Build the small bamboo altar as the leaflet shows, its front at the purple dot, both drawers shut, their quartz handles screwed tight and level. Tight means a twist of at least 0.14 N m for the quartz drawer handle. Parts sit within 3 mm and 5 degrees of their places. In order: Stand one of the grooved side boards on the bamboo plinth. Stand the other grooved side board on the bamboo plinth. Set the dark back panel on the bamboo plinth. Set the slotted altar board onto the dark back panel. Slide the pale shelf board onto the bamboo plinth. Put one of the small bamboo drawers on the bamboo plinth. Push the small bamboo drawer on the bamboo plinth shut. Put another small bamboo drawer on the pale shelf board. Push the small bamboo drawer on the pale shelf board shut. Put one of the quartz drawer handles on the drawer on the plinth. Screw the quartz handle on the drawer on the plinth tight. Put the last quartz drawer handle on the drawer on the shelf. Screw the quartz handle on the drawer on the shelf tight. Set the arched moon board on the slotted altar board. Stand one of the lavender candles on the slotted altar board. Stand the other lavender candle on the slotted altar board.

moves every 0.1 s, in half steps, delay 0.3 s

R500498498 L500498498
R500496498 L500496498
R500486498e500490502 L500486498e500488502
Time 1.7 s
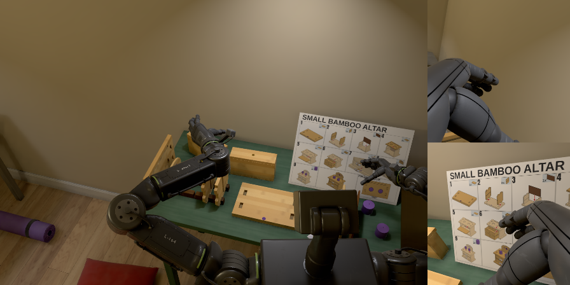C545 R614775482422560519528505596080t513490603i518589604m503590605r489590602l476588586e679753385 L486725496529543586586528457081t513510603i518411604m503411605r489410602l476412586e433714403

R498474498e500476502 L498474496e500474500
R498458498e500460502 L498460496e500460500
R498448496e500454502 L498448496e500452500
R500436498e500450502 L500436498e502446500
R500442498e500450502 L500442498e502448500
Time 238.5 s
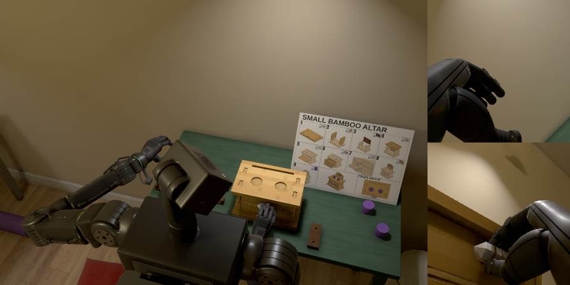C545 R529810473528511596525403503013t511527604i518551605m504554605r489552602l477549592e535800365 L443771512543571556457571444043t512489604i518433605m503433605r490433602l476431592e358757425

R499502497490500472500t500498500i500501500m500501500r500502500l500502500
R499502497493500475500t500498500m500502500r500502500l500503500
R500500493494500484500t500497500i500501500m500502500r500503500l500504500
R497500486497500491500t501493500i500505499m500506499r500506500l500509500
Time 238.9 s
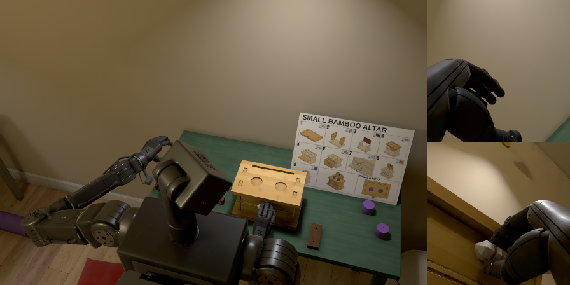C545 R528810473529512595514401508016t511526604i519554606m504556606r489553602l477549592e537800364 L443771512543571556457571444043t512489604i518433605m503433605r490433602l476431592e358757425

R494500477t501494500i499505499m499504499l500510500
R491498467502500504500t501497500m499501500
R490498462505500511500t501499500i499500500m499498500
R490498462506500516500t501500500
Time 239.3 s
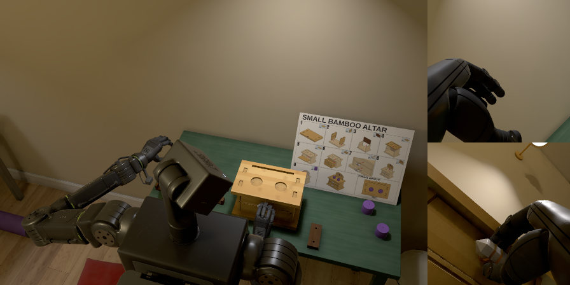C545 R528810472530513594504401512025t511521604i519558605m504560605r489558602l477556592e538799362 L443771512543571556457571444043t512489604i518433605m503433605r490433602l476431592e358757425

R491498467506500519500r501500500
R494500477
R498500489503500507500
hold
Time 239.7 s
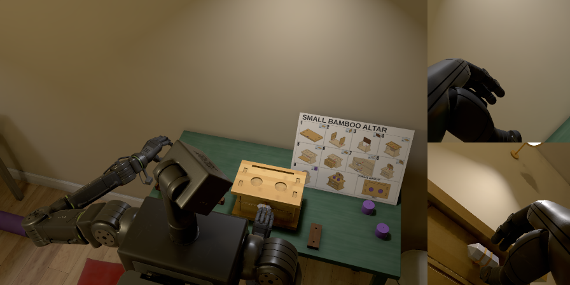C545 R526810465529513595512401509027t512519604i517559605m503559605r489560602l477561592e536799357 L443771512543571556457571444043t512489604i518433605m503433605r490433602l476431592e358757425

hold
E502500
E519501
E547502
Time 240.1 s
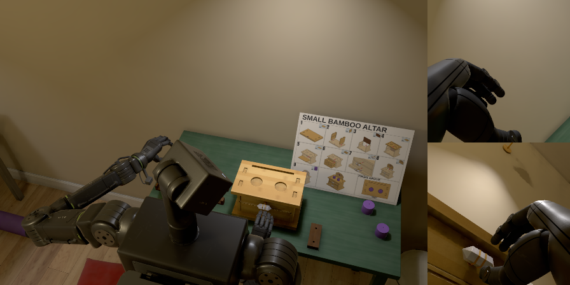C545 R526810464529512595515401508027t512519604i517559605m503559605r490560602l477561592e536799356 L443771512543571556457571444043t512489604i518433605m503433605r490433602l476431592e358757425

E575504
E587505
E578504
E550503
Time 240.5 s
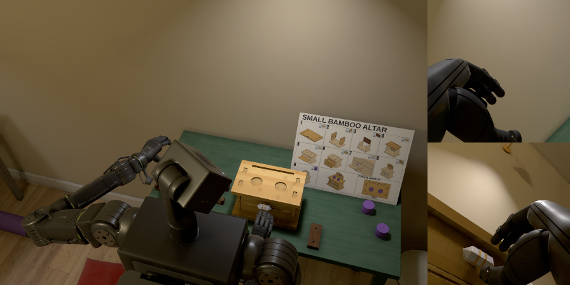C545 R526810464529512595515401508027t512519604i517559605m503559605r490560602l477561592e536799356 L443771512543571556457571444043t512489604i518433605m503433605r490433602l476431592e358757425

hold
hold
hold
hold
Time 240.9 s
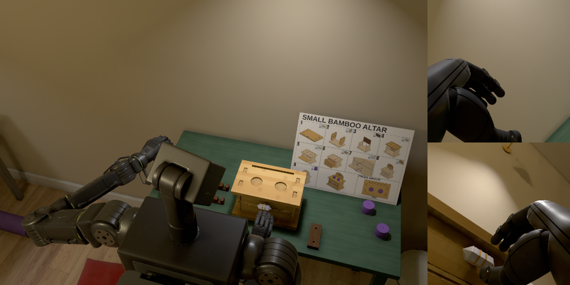C545 R526810464529512595515401508027t512519604i517559605m503559605r490560602l477561592e536799356 L443771512543571556457571444043t512489604i518433605m503433605r490433602l476431592e358757425

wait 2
R511494491501492497500 L501504502498494497500
R527488486503484494500t500498500i500502500m500502500r500502500l500502500 L500514507495484491500t500497500i500503500m501502500r500503500l500502500
R551478477504472486500 L495534519488472484500t500491500i500508500m501508500r500508500l500508500
R575468470501462483500t500497500i500503500m500503500r500503500l500503500e634450474 L491554531481462476500t500497500i500503500m500503500r500506500l500505500
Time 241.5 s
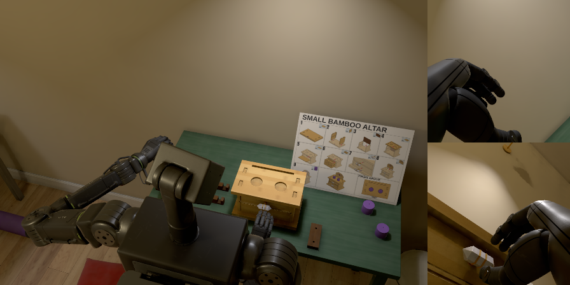C545 R526810464529512595515401508027t512519604i517559605m503559605r490560602l477561592e536799356 L443771512543571556457571444043t512489604i518433605m503433605r490433602l476431592e359757425

R602456460497450479500t500492500i500508500m500508500r500507500l500507500 L488568535475452470500t501488498i500505499m500502499r500505500l500505500
R623448457490444476500t500487500i500513500m500513500r500512500l500512499 L488572530473444467500t500499500i500502500m500501500l500501500
R637444461481444476500r500511500l500511499 L489562521474440464500t500498501i500504501m500504501r500504500l500505500
R642446465471450478500i500507500m500507500 L493552511474436464500t500499501i500503501e641604459
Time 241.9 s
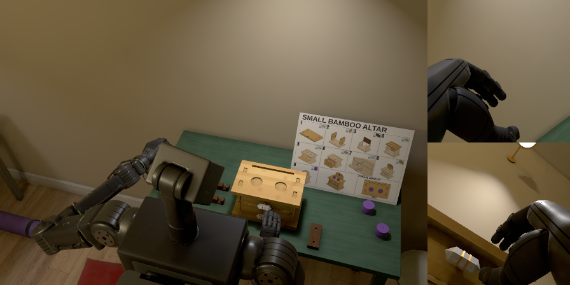C545 R535806460512510599505401509032t512517604i517562605m503562605r490563602l477564592e558790351 L442778517541571557476569432033t512483604i518438605m503438605r490439602l477437592e368773421

R646450472458458481500 L496544505477434465500i500504500m500504500e649588465
R647458478449466481500 L498538504477434465500t501489498i500507498m500504499r500501500e656572473
R646468488440474482500 L499534503477434465500t502475491i499515495m500508497e643550487
R647480497436482478500 L500530500477434465500t500498500i500502500m500501500e611528506
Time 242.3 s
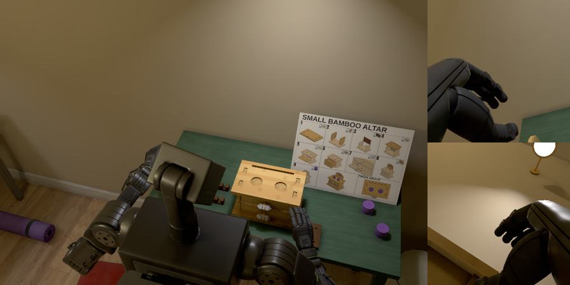C545 R558797453481524595486403522056t512505604i518574605m503574605r490574602l477577591e587762349 L440789521536572559517558420025t513479604i518442606m503441606r490443602l476442592e391792414

R644494503435490473500 L500528500478436467500t499508502i500495502e573510524
R642506509437496468500 L500524500481440467500e559504533
R640520512440502461500 L498520501483446471500e564502530
R637530516446506453500 L500518500485452474500e572502523
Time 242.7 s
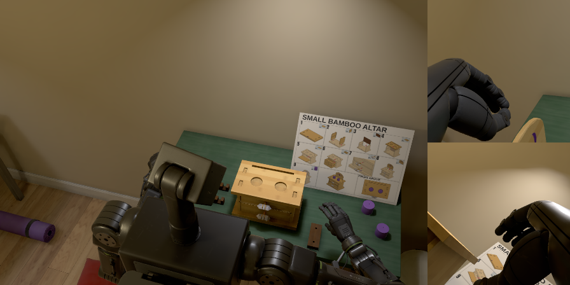C545 R584794451472559576469420551057t512504604i518575605m503575605r490575602l477577591e598737352 L440795521528574561558538428005t513466602i517451604m503446604r490444602l477442592e412799414

R629542514455510443500 L499512498487464482500e569500515
R616548515466512439500 L499508498492474486500e558500508
R593546512476512440500 L499504498e537498504
R572540511485512446500
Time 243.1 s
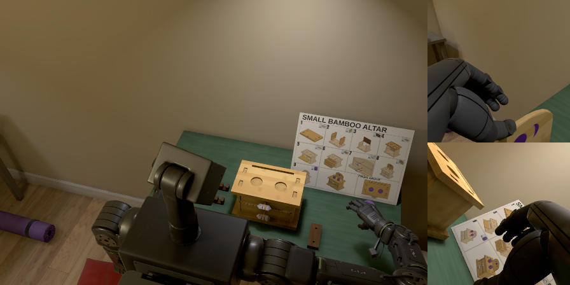C545 R610799452490586550453452574058t512504604i518575605m503575605r490575602l477577591e599738357 L440799522521576561583519448019t512476604i518445606m503444605r490444602l477442592e423799418

R546530507491508457500
R528520504496506470500
R510512501499502482500
R502504499
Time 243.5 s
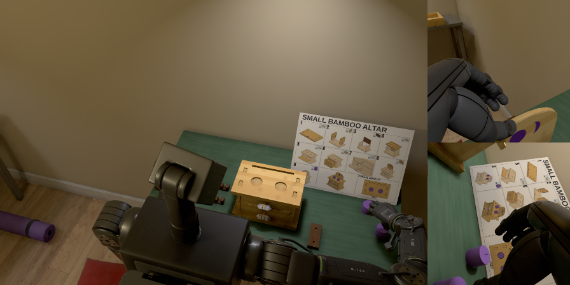C545 R628807454524590536447481583058t512504604i518575605m503575605r490575602l477577591e599741362 L440800522520577561588513455020t512477604i518445606m503444605r490444602l477442592e427799418

hold
R496498498500500500500
hold
hold
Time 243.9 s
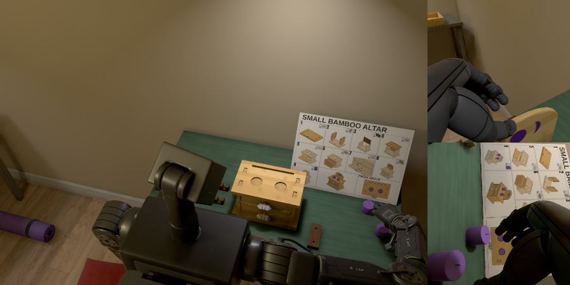C545 R631809455534587535447487584058t512504604i518575605m503575605r490575602l477577591e599741362 L440800522520577561588514455020t512477604i518445606m503444605r490444602l477442592e427799418

hold
R495498499 L495500499
hold
R495498499 L495498499
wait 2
L497500499
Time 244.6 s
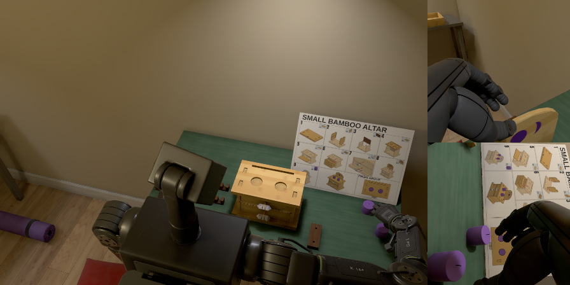C545 R631809454534588535447487584058t512504604i518575605m503575605r490575602l477577591e599741362 L440800522520577561588514455020t512477604i518445606m503444605r490444602l477442592e427799418

hold
L498504501
L498508504497498499500
L501518509
L501530513
L503544517
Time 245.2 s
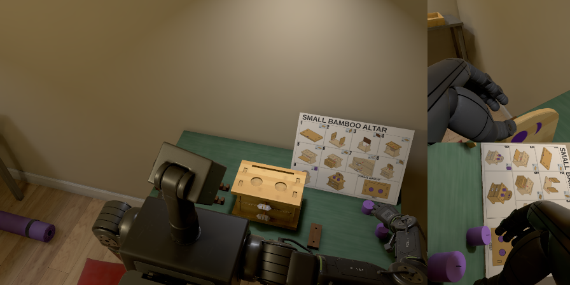C545 R631809454534588535447487584058t512504604i518575605m503575605r490575602l477577591e599741362 L440800522519577561588514455020t512477604i518445606m503444605r490444602l477442592e427799418

L504556519
L503556517
L501546513
L500530507t500496500i500506500m500505500r500505500l500506500e492498507
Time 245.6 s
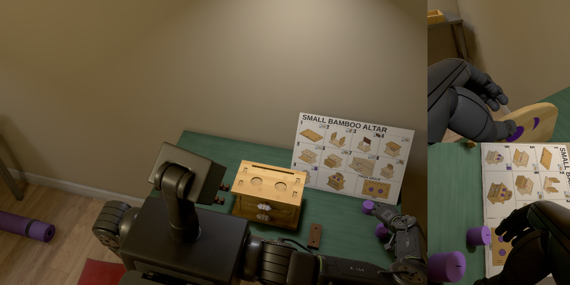C545 R631809454534588535447487584058t512504604i518575605m503575605r490575602l477577591e599741362 L440806525519577560589513455020t512477604i518445606m503444605r490444602l477442592e428799419

L499516503e486498508
L498506501t500496500i500506499m500505500r500505500l500506500e483498510
L498504501t500496500i500507499m500505500r500505500l500506500e483498510
Lm500505500r500505500l500506500e485500509
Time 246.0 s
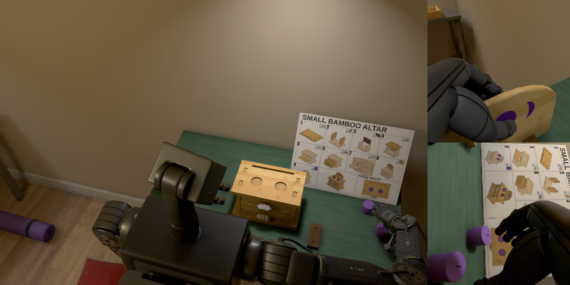C545 R631809454534588535447487584058t512504604i518575605m503575605r490575602l477577591e599741362 L441814527519577560589513455015t512475604i518448606m503447605r490446602l476445592e427799420

Lt500501500i500501500m500505500r500505500l501506500
Li500499500m500505500r500505500
Lt500499500i500500499m500503500r500505500l500503500
Lt500493498i500504499m500500499r500505500l500503500
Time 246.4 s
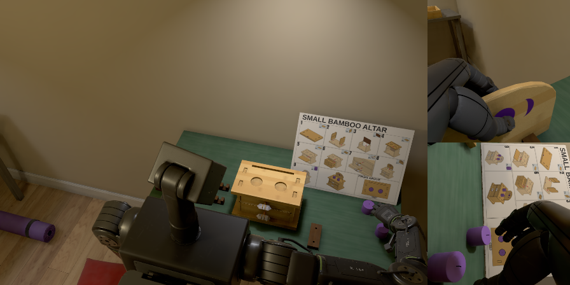C545 R631809454534588535447487584058t512504604i518575605m503575605r490575602l477577591e599741362 L441815527519577560589513455007t513472605i518453606m503453605r490452602l476453592e425799421

Lt501488497i500507498m500500499
L497494499t501486495i499508497m500502498
L497484499t501487496i499508497r500503499
L499468498m500503498
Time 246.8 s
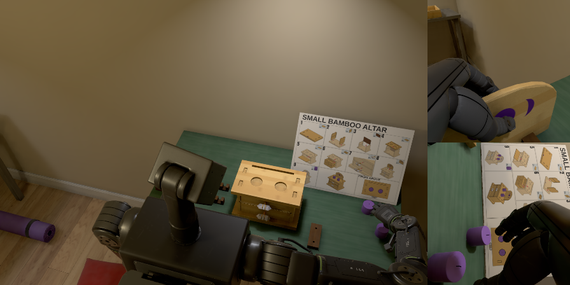C545 R631809454534588535447487584058t512504604i518575605m503575605r490575602l477577591e599741362 L441815527519577560589513455005t513472604i518453605m503455605r489458603l477457592e424799421

L499450498
L511440498504506500500
L536442502509516499500i500508497m500502499
L568450504514532501500e490496511
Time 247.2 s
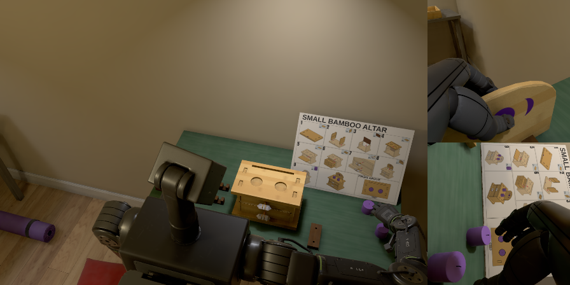C545 R631809454534588535447487584058t512504604i518575605m503575605r490575602l477577591e599741362 L441812527519577560589513455004t513471604i517454605m503456604r489459603l477458592e425799422

L597456507522546501500e460492523
L616456508524558502500e445486537
L627456506524566505500e454484544
L631450506522570506500e470480551
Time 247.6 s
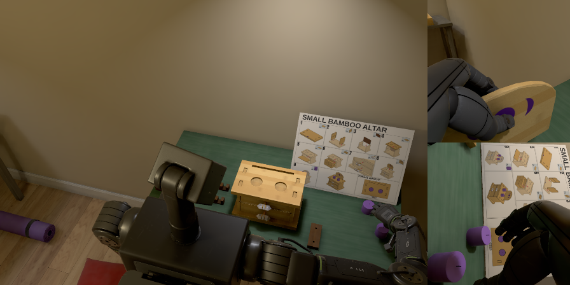C545 R631809454534588535447487584058t512504604i518575605m503575605r490575602l477577591e599741362 L449802528526574562582516446004t513471604i518454605m503456604r489459602l477458592e423798424

L632444503520572507500e480474561
L631438501516572507500t500487496m501501500e484464575
L630432500511574510500e486450590
L627430495507574512500e492438600
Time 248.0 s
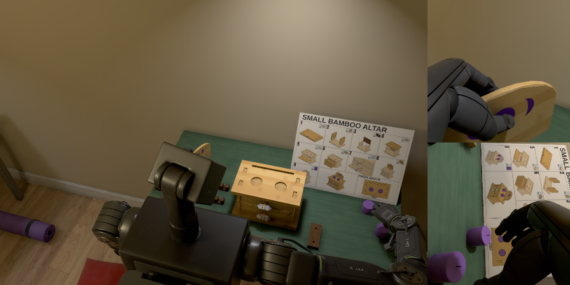C545 R631809454534588535447487584058t512504604i518575605m503575605r490575602l477577591e599741362 L473794530547567557555528422004t513471604i518454605m503456604r489459602l477458592e417795433

L627428490503574512500e502424606
L626428481496572514500
L625430472490568515500
L624436459485562514500i499509497r501503498
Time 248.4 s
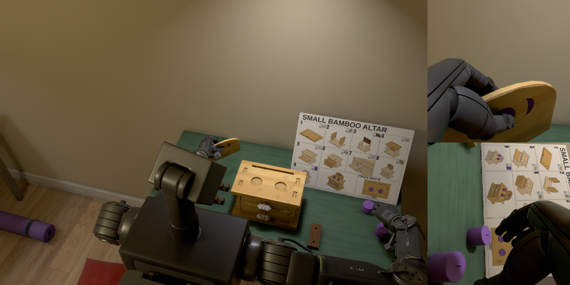C545 R631809454534588535447487584058t512504604i518575605m503575605r490575602l477577591e599741362 L498782529564568537515536408004t513471604i518454605m504455605r489459603l477458592e417785449

L623446445479556515500
L616462436475546513500e580430548
L605478431474534511500e577442531
L582500438476520507500e564466513
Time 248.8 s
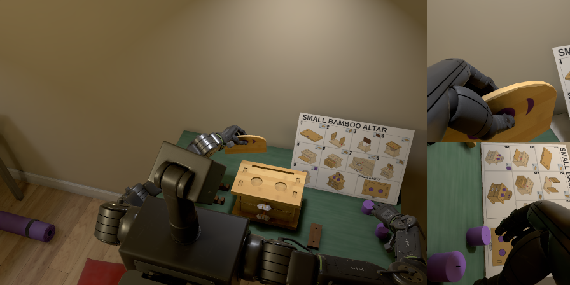C545 R631809455534588535447487584058t512504604i518575605m503575605r490575602l477577591e599741362 L524771522566576502471528408004t513471604i518454605m504455605r489459602l477458592e425770464

L551520456484510505500
L524532474
L506532490496502500500
L500524496
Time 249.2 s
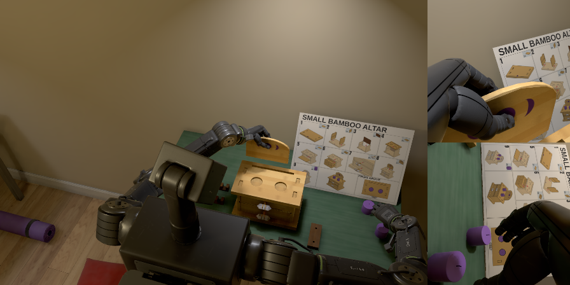C545 R631809454533588535447487584058t512504604i518575605m503575605r490575602l477577591e599741361 L539769511560578482456514411004t513471604i518454606m504455605r489459602l477458592e437763468

hold
hold
Lm499500500
L496500498
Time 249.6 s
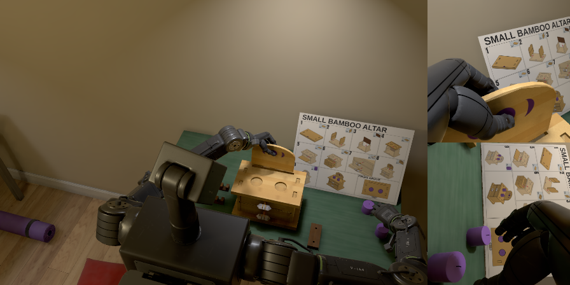C545 R631809454534588535447487584058t512504604i518575605m503575605r490575602l477577591e599741361 L541775509560577479455511412004t513471604i518454606m504455605r489459602l477458592e438765467

hold
L497500499503500501500
hold
L498500497504500500500
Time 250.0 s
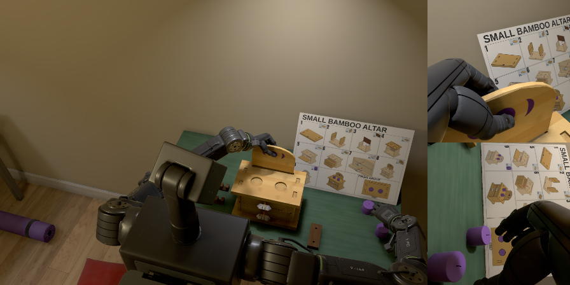C545 R631809454533588535447487584058t512504604i518575605m503575605r490575602l477577591e599741361 L541775509560577479455511412004t513471604i518454606m503455605r489459602l477458592e437765466

L497500495504500500500
L497504495504500500500
L496506498i499510496
L499508498
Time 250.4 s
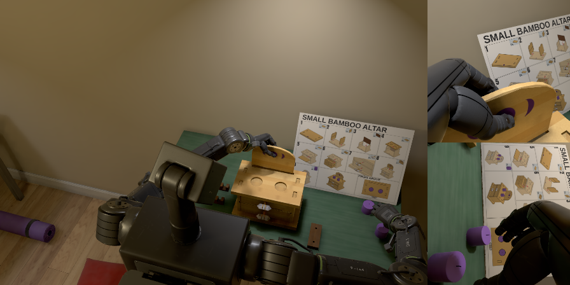C545 R631809454533588535447487584058t512504604i518575605m503575605r490575602l477577591e599741361 L541776509559578481455513412004t513471604i518454606m503455605r489459602l477458592e437766466

L499508498
L501506497
L502502496
L501502497499500498500
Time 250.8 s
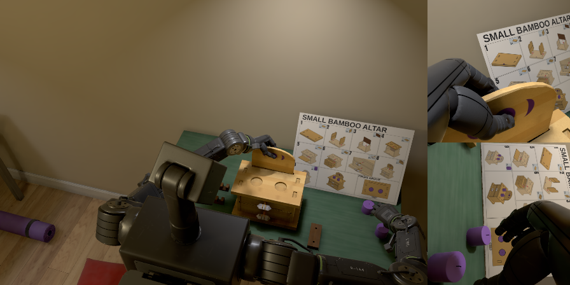C545 R631809454534588535447487584058t512504604i518575605m503575605r490575602l477577591e599741361 L541777509559578482455514412004t513471604i518454605m503455605r489459602l477458592e437766466

L496502498499500494500m501502499
L493506500498500492500
L491508501
L493510500500500496500
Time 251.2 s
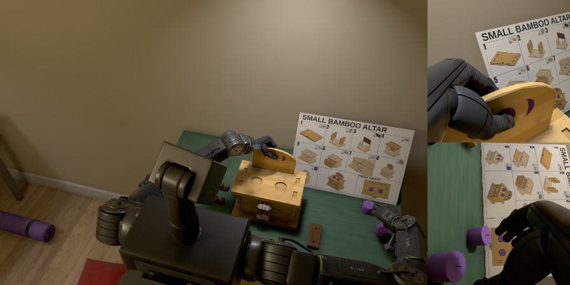C545 R631809454533588535447487584058t512504604i518575605m503575605r490575602l477577591e599741362 L542778509560578482455514412004t513471604i518454605m503455605r489459602l477458592e437767465

L493510500
L495510499
hold
L497504499
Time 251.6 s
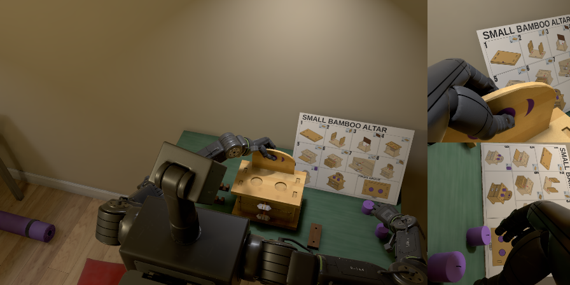C545 R631809454534588535447487584058t512504604i518575605m503575605r490575602l477577591e599741362 L541780509563576481455515412004t513471604i518454605m504456604r489459602l477458592e436769464

hold
hold
L497498499
hold
hold
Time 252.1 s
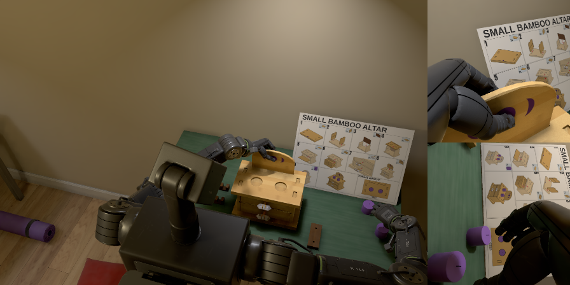C545 R631809454534588535447487584058t512504604i518575605m503575605r490575602l477577591e599741362 L541781509563575481455515412004t513471605i518454605m504456604r489459602l477458592e436769464

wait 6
Lt499491497i499507497m500501500r501501499
L496502498502502499500t500498499i500502499m500501500r500501500
Lt500501500i500499500m500499500r500499500l500499500
L496500498502502499500t500501500i500498500m500498500r500498500l500498500
L496492500t499502500i500498500m500497500r500497500l500497500
L491482501500500500500t500502500i500498500m500497500r500497500l500497500
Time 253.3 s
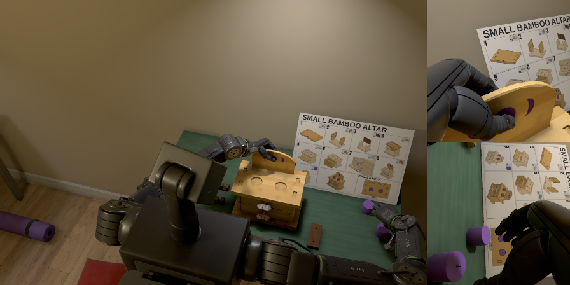C545 R631809454534588535447487584058t512504604i518575605m503575605r490575602l477577591e599741362 L540781509563575481455516412006t514472605i519453606m504456605r489459602l477458592e436769464

L483466503498498501500t500506500i500492500m500492500r500492500l500492500
L477454504t500505500m500491501r500489500l500489500
L471442506t499503500i499494500r500489500l500491500
L471438506l500494500
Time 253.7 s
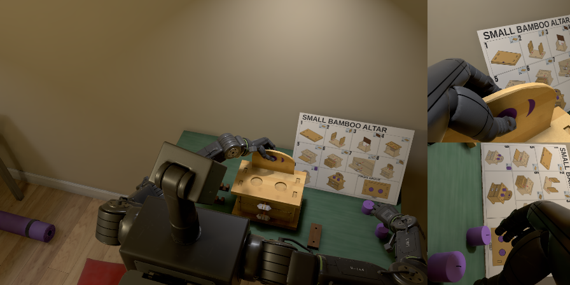C545 R631809455533588535447487584058t512504604i518575605m503575605r490575602l477577591e599741362 L539778509563576481455515412013t514475605i519449606m504451605r489455602l477453592e435768465

L475448505r500496500l500495500
L483464503
L489480502
hold
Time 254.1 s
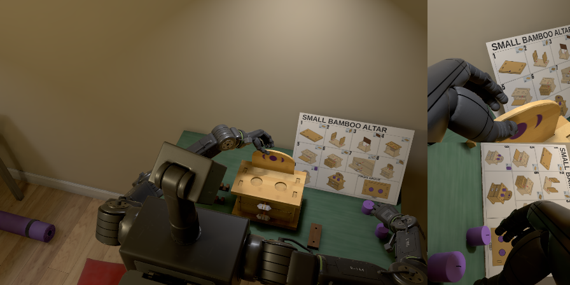C545 R631809454534588535447487584058t512504604i518575605m503575605r490575602l477577591e599741362 L535768511563576481455515412022t513478605i518444606m504444606r489443602l477442592e432765467

hold
hold
R499514505 L479496503500498496500
R503532512 L458492511500494493500
R506550518499500498500 L423490520499492491500
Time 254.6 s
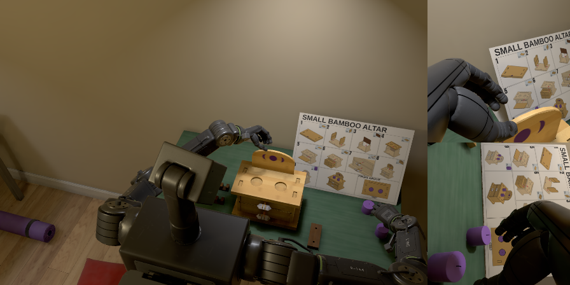C545 R631809454533588535447487584058t512504604i518575605m503575605r490575602l477577591e599741362 L534766511563576481455515412022t513478605i518444606m504444606r489443602l477441592e432764468

R506556515498498497500 L395492530500492493500
R507548508499500498500 L369496534501492495500
R505530497499502498500 L354500536502492499500e385496487
R503514494 L347504532502492503500e382488482
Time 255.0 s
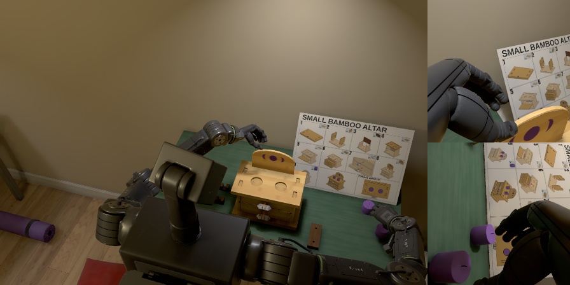C545 R632817457534588535447488584058t512504604i518575605m503575605r490575602l477577591e597748366 L523765514567573484460517410022t513478605i518444606m504444606r489443602l477441592e422766467

L346510531501490506500e385482475
L345512529502488508500
L344514527505486509500
L345516525506482510500
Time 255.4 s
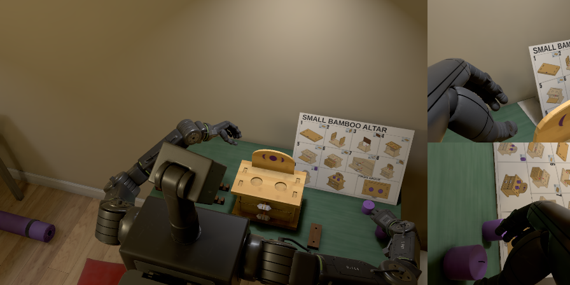C545 R633821457534588534447488584058t512504604i518575605m503575605r490575602l477577591e596751368 L500766520567573488464518408022t513478605i518444606m504444606r489443602l477441592e401765463

L348516522508478509500
L360516518510474508500
L374514514510472506500
L401510510509474504500
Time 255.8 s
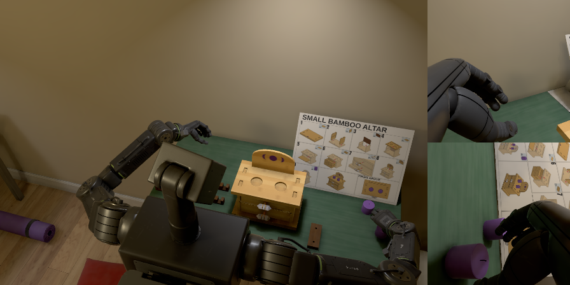C545 R633821457535588534447488584058t512504604i518575605m503575605r490575602l477577591e596751368 L470769526564577498474519405022t513478605i518444606m504444606r489443602l477441592e382762455

L429508505508480502500
L462504502504488500500
hold
L495500499500498500500
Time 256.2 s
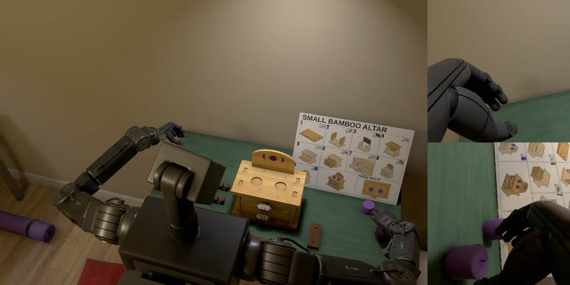C545 R633821457535587534447488584058t512504604i518575605m503575605r490575602l477577591e596751368 L452771528561578511487524404022t513478605i518444606m504444606r489443602l477441592e371758447

hold
hold
hold
L499498498
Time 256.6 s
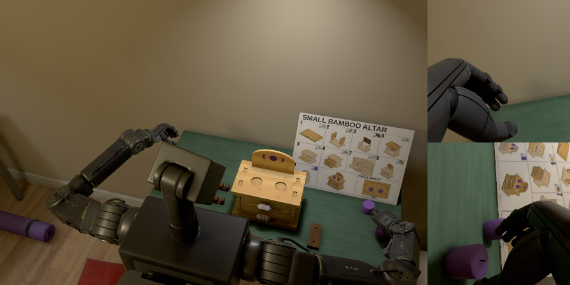C545 R633821457535587534447488584058t512504604i518575605m503575605r490575602l477577591e596751369 L449771529560578515491525404022t513478605i518444606m504444606r489443602l477441592e370758445

R499498498
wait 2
R501504502
R504512502503500501500
R506526506
R509538507
R506540506
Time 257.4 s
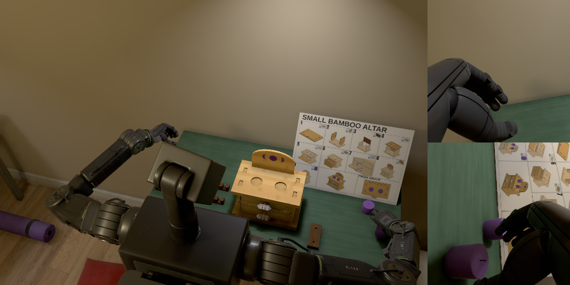C545 R633822457535587534447488584058t512504604i518575605m503575605r490575602l477577591e596752369 L449771529560578515491525404022t513478605i518444606m504444606r489443602l477441592e370758445

R503532505t500504500i500496500m500497500r500498500l500497501
R501520502t500506500i500494500m500495500r500495500l500495501
Rt500506500i500494500m500495500
R501502497t500505500i500495500m500495500r500495500l500497500
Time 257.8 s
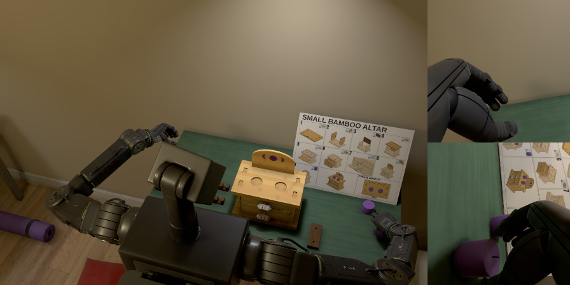C545 R635828459534587535447487584057t512504604i518575605m503575605r490575602l477576591e593758374 L449771529560578514491525404022t513478605i518444606m504444606r489443602l477441592e370758445

R499502498t500505500i500495500m500495500r500495500l500497499
Ri500495500m500495500r500495500
Rt500504500i500495500m500495500r500495500l500496500
Rt500499500i500500501m500495500r500495500l500495500
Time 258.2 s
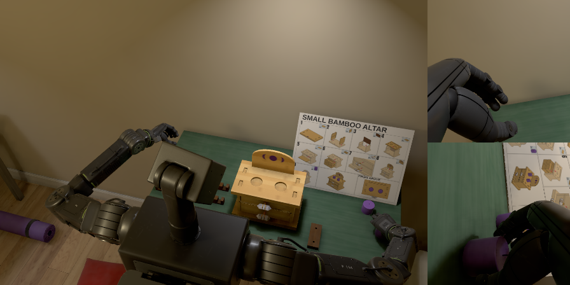C545 R635830459534587535447487584044t512511604i517567605m503569605r490569602l477571592e592759376 L449771529560578514491525404022t513478605i518444606m504444606r489443602l477441592e370758445

Ri500501500m500498500r500495500l500495500
Rt501509499i500496499r500496500l500495500
Rt502518497i500491498m500497499
Rt501512498i500495499m500498499
